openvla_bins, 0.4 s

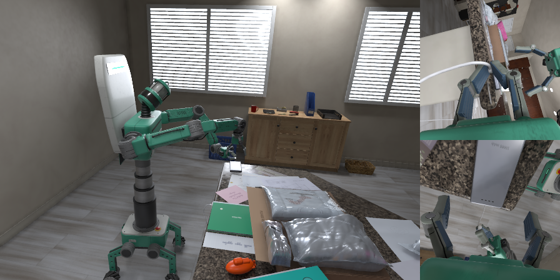R 176 97 1665, -5 94 34, -100 -6 4, 107. L 181 125 1807, 61 27 -75, 2 -95 -33, 6. Base. Camera 1655, 4 -94 -35

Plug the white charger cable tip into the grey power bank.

130 128 130 128 129 129 236 128 128 128 128 128 128 0 128 128 128
